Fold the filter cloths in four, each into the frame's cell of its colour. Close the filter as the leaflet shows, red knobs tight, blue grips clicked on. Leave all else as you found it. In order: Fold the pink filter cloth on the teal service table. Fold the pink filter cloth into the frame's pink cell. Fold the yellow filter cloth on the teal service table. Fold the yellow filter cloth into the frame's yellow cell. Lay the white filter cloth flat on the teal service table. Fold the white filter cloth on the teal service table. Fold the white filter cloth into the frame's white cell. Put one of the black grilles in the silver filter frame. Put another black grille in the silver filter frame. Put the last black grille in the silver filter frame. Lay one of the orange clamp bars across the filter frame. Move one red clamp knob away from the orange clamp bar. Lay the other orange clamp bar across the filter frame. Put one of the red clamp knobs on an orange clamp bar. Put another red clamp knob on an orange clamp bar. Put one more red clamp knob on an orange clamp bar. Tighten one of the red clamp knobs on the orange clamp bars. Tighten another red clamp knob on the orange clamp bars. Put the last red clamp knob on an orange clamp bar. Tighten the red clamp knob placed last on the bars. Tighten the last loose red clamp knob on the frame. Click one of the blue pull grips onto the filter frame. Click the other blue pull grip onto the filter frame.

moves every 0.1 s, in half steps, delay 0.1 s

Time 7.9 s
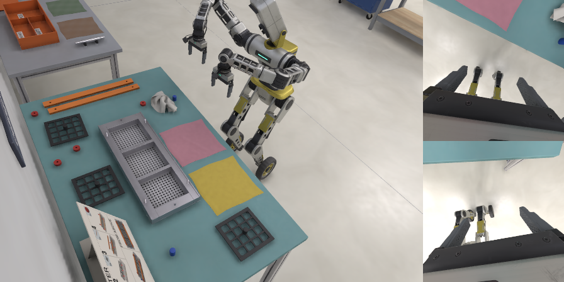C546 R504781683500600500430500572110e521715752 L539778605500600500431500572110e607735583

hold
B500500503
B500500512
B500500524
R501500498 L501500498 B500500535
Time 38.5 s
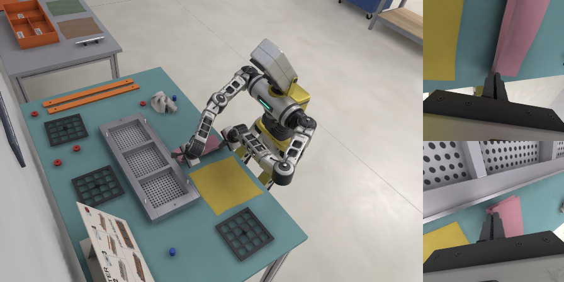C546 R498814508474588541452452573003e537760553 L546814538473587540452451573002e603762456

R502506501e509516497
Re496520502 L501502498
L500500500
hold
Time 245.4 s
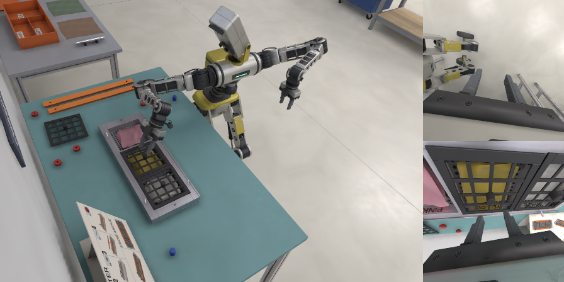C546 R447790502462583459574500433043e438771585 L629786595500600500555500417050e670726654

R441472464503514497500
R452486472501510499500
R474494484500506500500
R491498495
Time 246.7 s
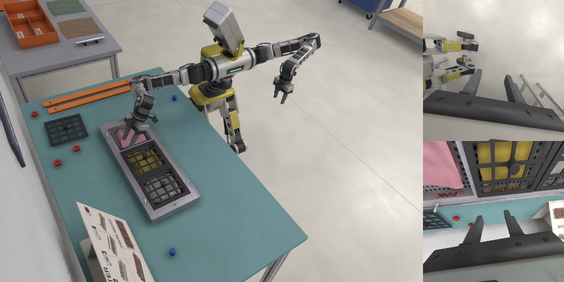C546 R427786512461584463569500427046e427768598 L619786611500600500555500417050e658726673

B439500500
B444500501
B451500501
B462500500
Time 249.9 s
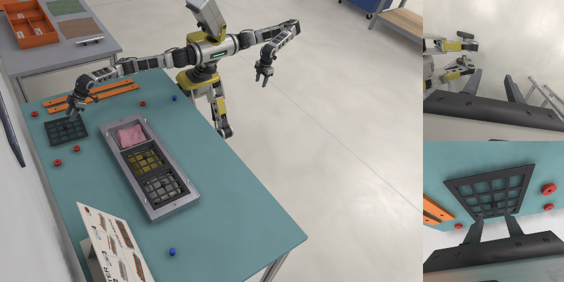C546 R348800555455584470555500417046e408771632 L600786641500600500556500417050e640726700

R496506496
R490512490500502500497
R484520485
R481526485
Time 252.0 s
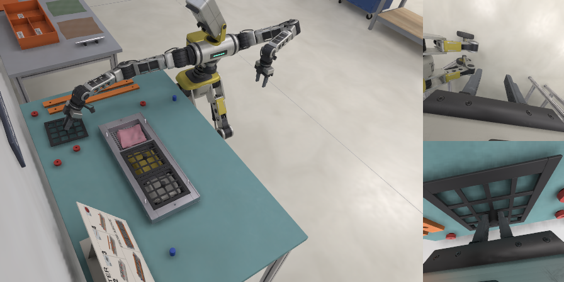C546 R342813550454584471554500416021e410771624 L600786641500600500556500417050e640726700

hold
R500482500
R501462501
R506446503
R510438504
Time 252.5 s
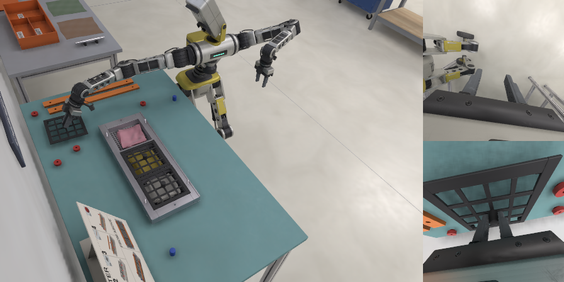C546 R343806551455584470555500416021e410769624 L599786641500600500556500417050e640726700

R523434505e498496514
R535436503
R545450504
R552466503
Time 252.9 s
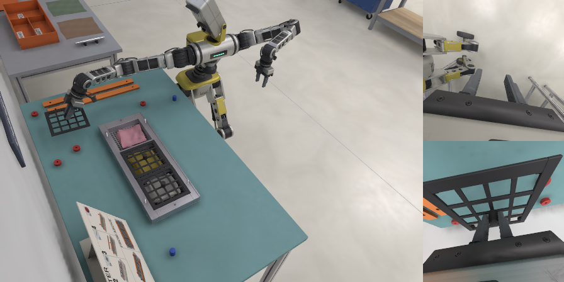C546 R350793551454584470554500416021e409768628 L599786641500600500556500417050e640726700

R555484500500498500500
R558496497
R562500495
R566500494500498500500e500514511
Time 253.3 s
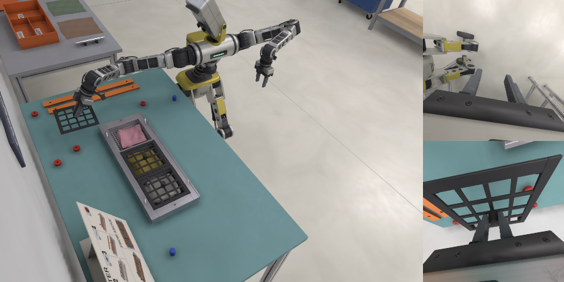C546 R362791551454584470555500417021e408769632 L599786641500600500556500417050e640726700

R569502494
R572500491501498499500
R576500489501496499500
R577500488
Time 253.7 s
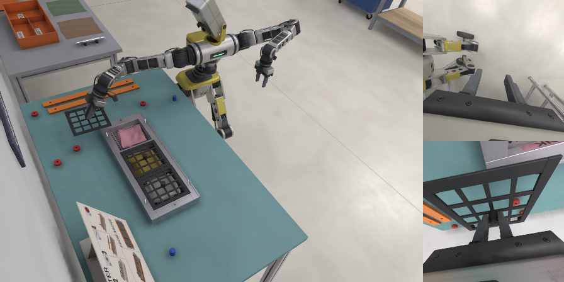C546 R378791549455584469557500418021e408771633 L599786641500600500556500417050e640726700

R576502489e503504491
R577500488e504504484
R577500488500498500500
R575500488
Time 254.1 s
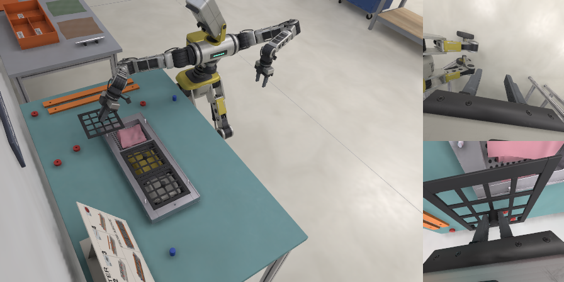C546 R395791547455584469557500418021e409771630 L599786641500600500556500417050e640726700

R572500488501498499500
R572500488500496497500
R568500490
R561500491500498500500
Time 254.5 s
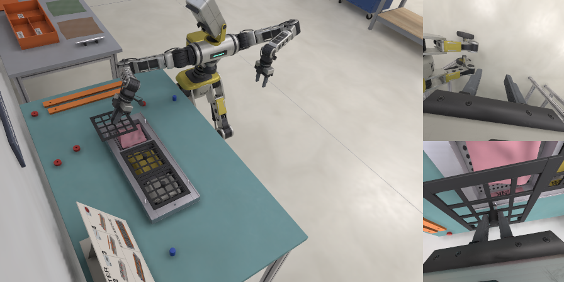C546 R410791544456584468559500419021e409768626 L599786641500600500556500417050e640726700

R555500491e506496476
R549506494500498500500
R544520494
R537538496
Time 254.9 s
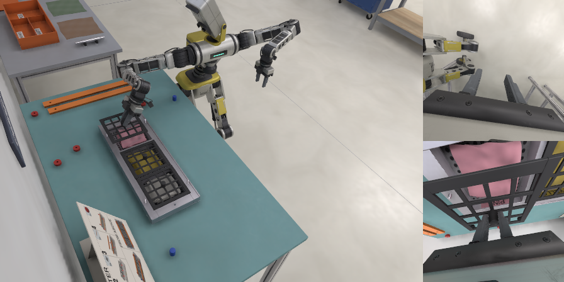C546 R421793543456584467560500420021e411767621 L600786641500600500556500417050e640726700

R525540496
R516530498
R506516500
hold
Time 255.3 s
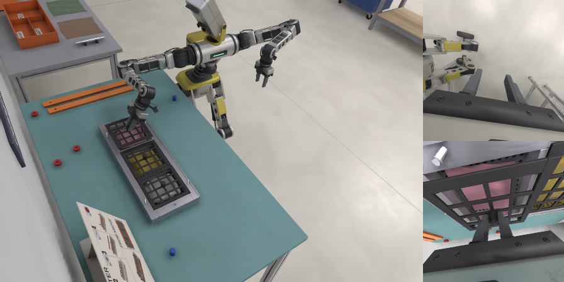C546 R425800542456584467560500420021e411766620 L599786641500600500556500417050e640726700

hold
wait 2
R501506501
R503512503
R502514504
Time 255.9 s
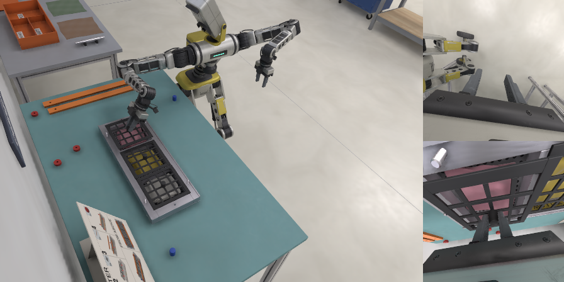C546 R425801543457584468560500420021e411766621 L600786641500600500556500417050e640726700

R500512503
R500512500
R500510500
R500510500
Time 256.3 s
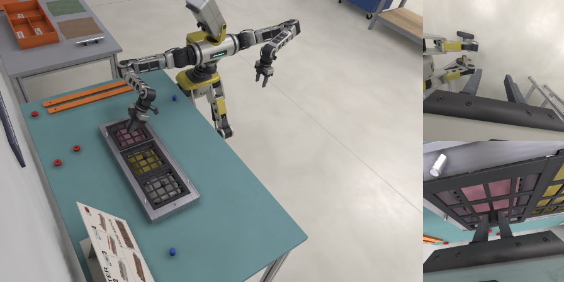C546 R425804543456584468560500420021e411766621 L599786641500600500556500417050e640726700

R501510501
R501510501
R501512499e501506499
hold
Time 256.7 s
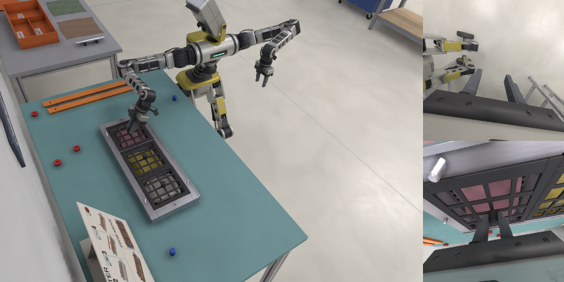C546 R425806543456584467560500420021e411767621 L599786641500600500556500417050e640726700

hold
hold
R501504499500500500509
R501502499500500500519
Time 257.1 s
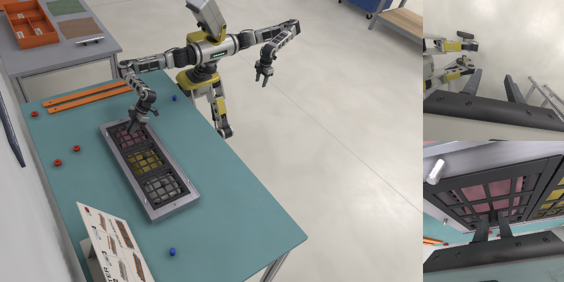C546 R425806543456584467560500420021e411767621 L600786641500600500556500417050e640726700

R501500499
R500492500500500500503
R503472503
R506452503500500500505
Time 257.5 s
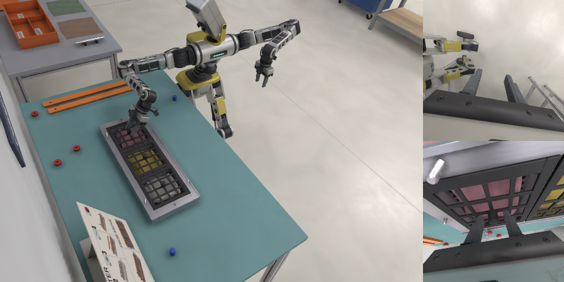C546 R425804543456584467560500420043e411767621 L599786641500600500556500417050e640726700

R504442504503502497500
R495442509504502493509
R472450521507506490500
R450464535511508486503
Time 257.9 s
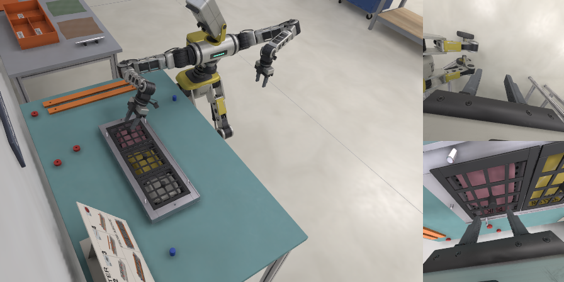C546 R423792546459587471558500419057e411766621 L600786641500600500556500417050e640726700

R447480535510508487500
R458490527505506491500e491496527
R478496512e493494519
hold
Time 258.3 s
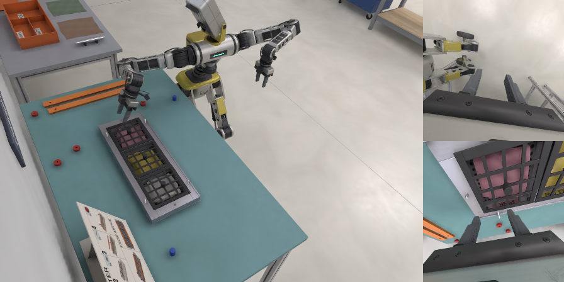C546 R415789551465591477555500416060e409767626 L599786641500600500556500417050e640726700

R500500500
hold
R500500500 B501500499
B501500492
B500500480
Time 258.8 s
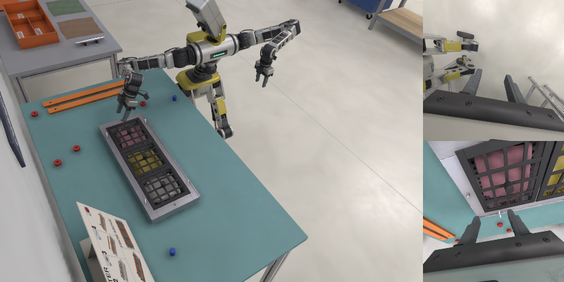C546 R414789552464590477554500416060e409767626 L599786640500600500555500416050e641726699

R499502501 B500500465
R497500503 B500500452
L498500499 B500500441
R499500502 L498500499 B500500434
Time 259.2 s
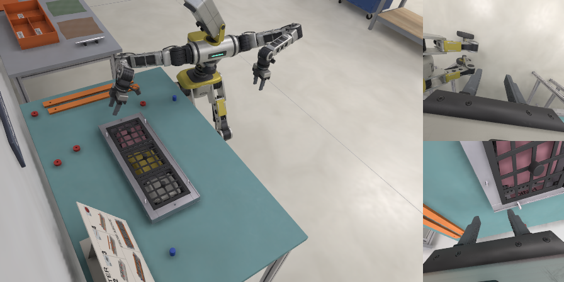C546 R396789568461590482542500409060e402767642 L592786629500600500543500410050e641726682

B500500429
B500500427
R500500500 B500500428
B500500433
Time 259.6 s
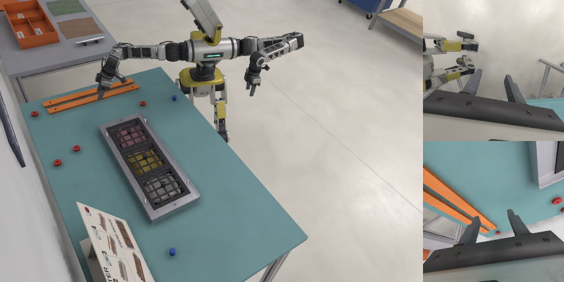C546 R373789598459591491521500402060e395767669 L578786615500600500523500403050e637726656

B500500440
B500500451
B500500463
R501500498 B500500477
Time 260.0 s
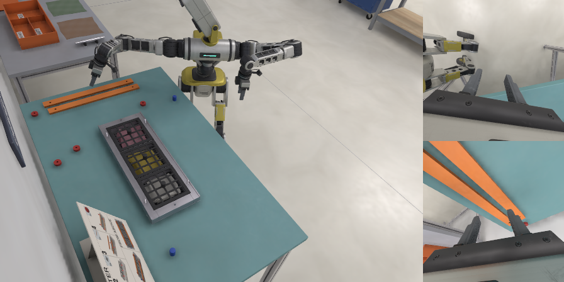C546 R362789621458591497506500400060e394767689 L566786607500600500507500400050e631726639

hold
R501500496 L502500500 B502500500
B504500501
B507500500
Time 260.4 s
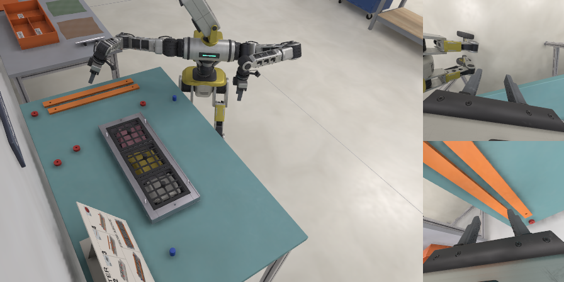C546 R361789622457590498505500400060e394767689 L565786606500600500506500400050e631726636

B508500500
B509500500
B508500500
B506500500
